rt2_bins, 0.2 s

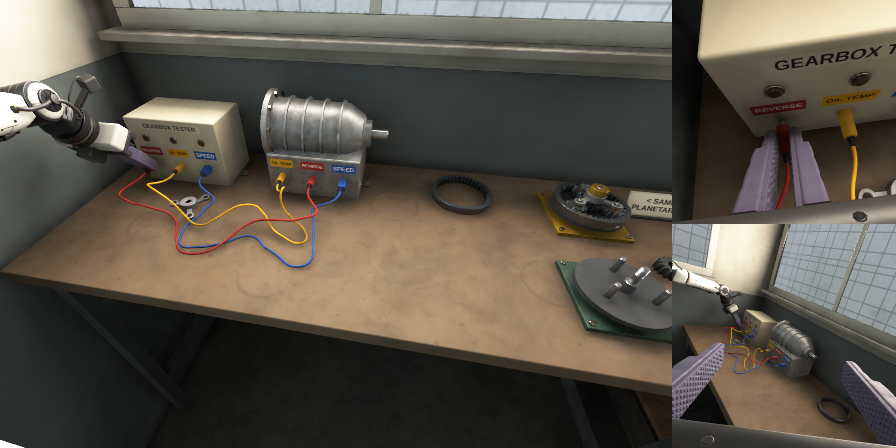R 315 -335 1205, 50 86 -7, 86 -49 14, 128. L 623 650 912, 61 8 -79, 13 -99 1, 13. Base. Head 18 42. Camera 149 25 1297, 71 23 -67, 30 -95 0

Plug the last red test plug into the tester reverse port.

0 128 128 128 128 128 128 0 134 129 129 128 127 128 255 128 128 128 128 128
